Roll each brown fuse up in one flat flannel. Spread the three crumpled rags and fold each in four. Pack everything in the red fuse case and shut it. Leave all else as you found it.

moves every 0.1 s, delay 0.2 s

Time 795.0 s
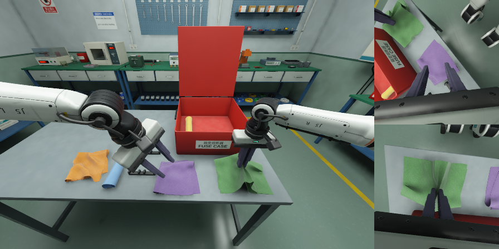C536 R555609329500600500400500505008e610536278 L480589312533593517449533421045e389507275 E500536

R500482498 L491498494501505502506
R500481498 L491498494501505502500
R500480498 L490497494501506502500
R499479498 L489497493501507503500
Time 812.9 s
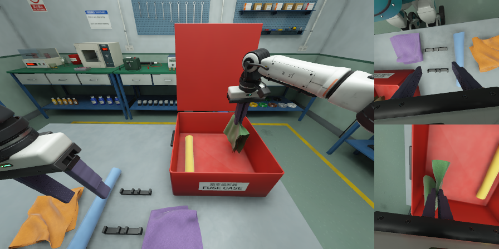C536 R556581366507599513400507501007e587522291 L438576284518598503402518498084e364521242 E500536

hold
hold
hold
hold
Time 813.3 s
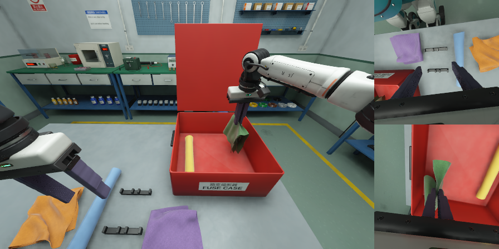C536 R556581366507599513400507501007e587522291 L438576284518598503402518498084e364521242 E500536

hold
hold
hold
hold
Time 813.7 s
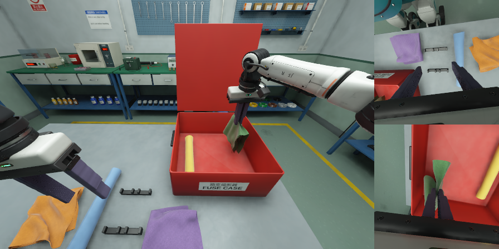C536 R556581366507599513400507501007e587522291 L438576284518598503402518498084e364521242 E500536

hold
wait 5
R501500500
R504498500
R506497500501499501500
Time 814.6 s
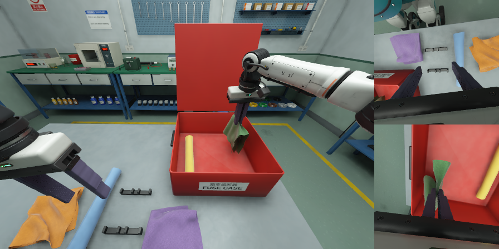C536 R557581366507599513400507501007e587522291 L438576284518598503402518498084e364521242 E500536

R507496500
R506498499500500501500
R502503500
R499508500500500499500
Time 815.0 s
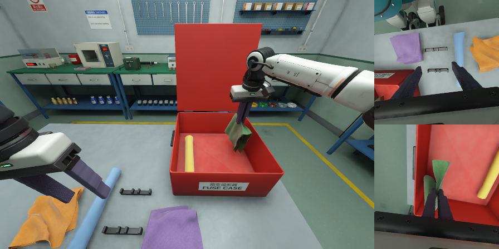C536 R559580365506599514400506501007e590522290 L438576284518598503402518498084e364521242 E500536

R497513500500500498500e497501502
R495516500500500497500
R493516501500500496500
R492516501500500496500
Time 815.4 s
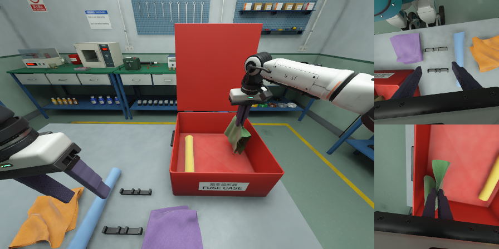C536 R558585365508599514400508501007e589523290 L438576284518598503402518498084e364521242 E500536

R491516502500500495500
R490516502500499495500
R488515501500500496500
R488514500500500496500
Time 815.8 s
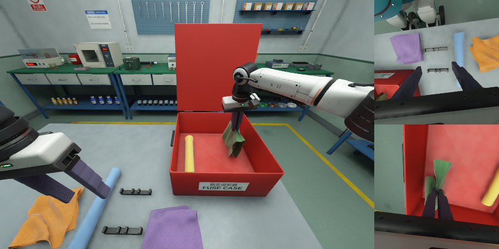C536 R554592366515598514401515501007e584526293 L438576284518598503402518498084e364521242 E500536

R488514500499500496500
R488514500499500496500
R487514500499500496500
R486514500500500497500
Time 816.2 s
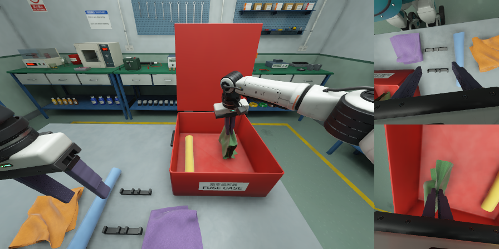C536 R549598366521597513402521501007e577528296 L438576284518598503402518498084e364521242 E500536

R485514500500500497500
R486515500500500496500
R485515500500500496500
R485514500500500497500
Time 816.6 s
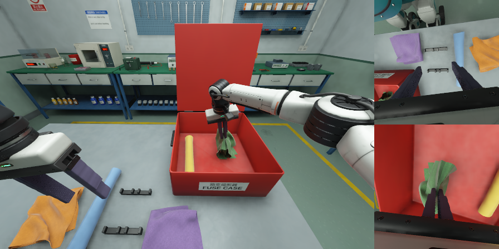C536 R543605366526596512404527501007e568532298 L438576284518598503402518498084e364521242 E500536

R485514500500499498500
R486514500500499498500
R486512500500500497500
R486512500
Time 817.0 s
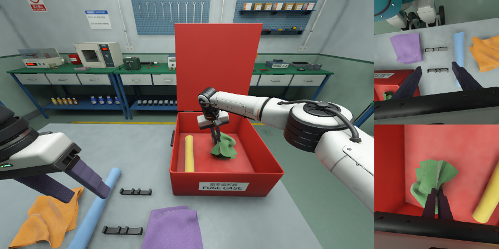C536 R536611366530595512405530501007e559536298 L438576284518598503402518498084e364521242 E500536

R487511501501500498500
R487511501501500498500
R487510500500500498500
R489509500500500498500
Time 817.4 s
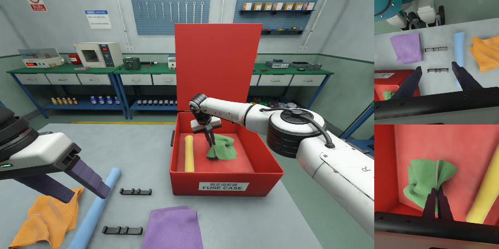C536 R530616367533593512406534501007e550540298 L438576284518598503402518498084e364521242 E500536

R491508500
R493506500500499499500
R496503500
R498501500
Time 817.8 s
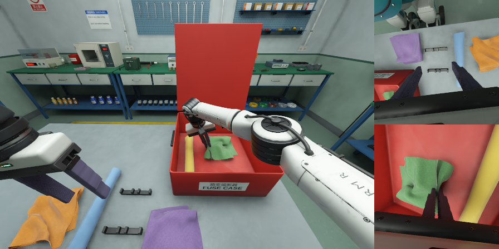C536 R526619367535593512407536501007e543543297 L438576284518598503402518498084e364521242 E500536

hold
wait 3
R500502500
R500504500500501500509
R502503500
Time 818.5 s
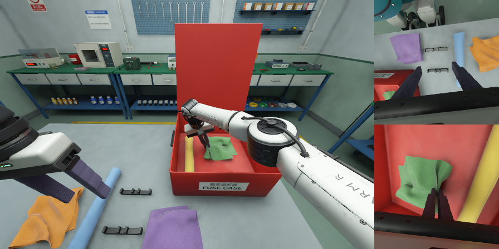C536 R525620367536593512407536500007e542544297 L438576284518598503402518498084e364521242 E500536

R504500500500500500521
R506498500
R505496500
R502493500500500501500
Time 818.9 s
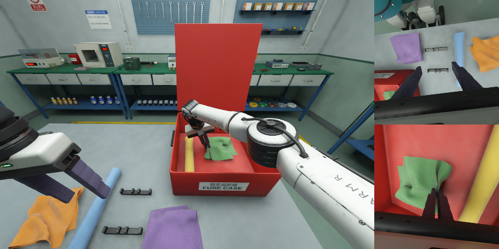C536 R527621366536593512407536501025e544543297 L438576284518598503402518498084e364521242 E500536

R499489499500500503500
R497484499500500504500
R496480499500500506500
R496480498500500507500
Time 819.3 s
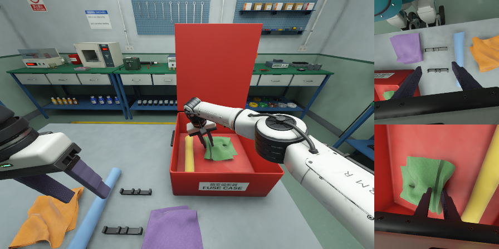C536 R527617366533594512406533501028e548540298 L438576284518598503402518498084e364521242 E500536

R499482499500500506500
R502485498499500506500
R506487497499500507503
R511488496500500507500
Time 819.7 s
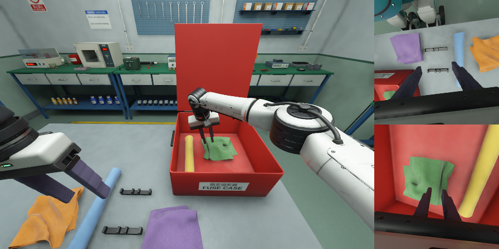C536 R526608366524596512403524501028e557534298 L438576284518598503402518498084e364521242 E500536

R514488496500500507505
R516489496500500506500
R516490496500500506500
R514492496499500505500
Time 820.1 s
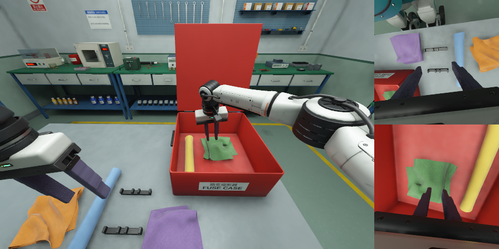C536 R531603364514598513401514501033e571531297 L438576284518598503402518498084e364521242 E500536

R511494497499500504500
R506497499
hold
hold
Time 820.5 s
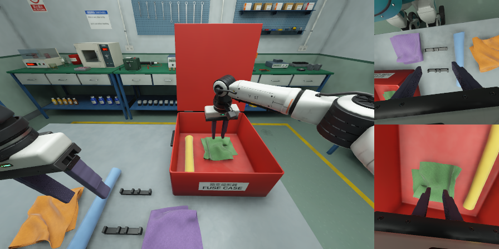C536 R537599363507599512400507501033e578530295 L438576284518598503402518498084e364521242 E500536

hold
hold
R500501499
hold
R501501500
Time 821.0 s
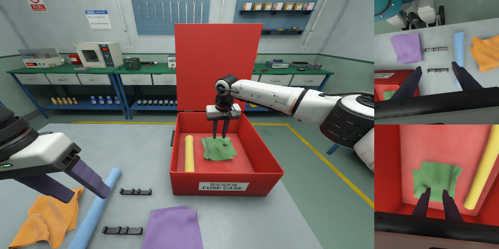C536 R537599363507599512400507501033e578530295 L438576284518598503402518498084e364521242 E500536

hold
hold
R508504499499500498493
R517508498498500495484
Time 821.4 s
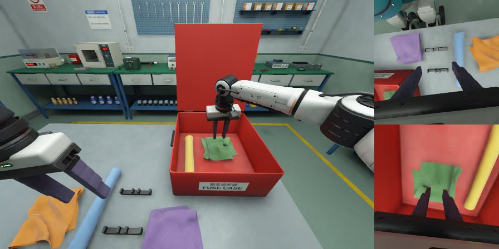C536 R537600363507599512400507501033e578530295 L438576284518598503402518498084e364521242 E500536

R523511498497500493500
R525511497496501493476
R526512497496501492500
R526513497497500492492
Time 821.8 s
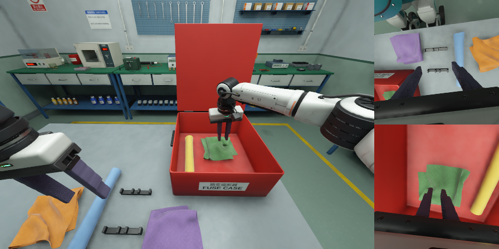C536 R545604362515599508401515501008e579532295 L438576284518598503402518498084e364521242 E500536

R523514498498500494500
R519514499498501496500
R515514499499501497500
R512513499500500498500
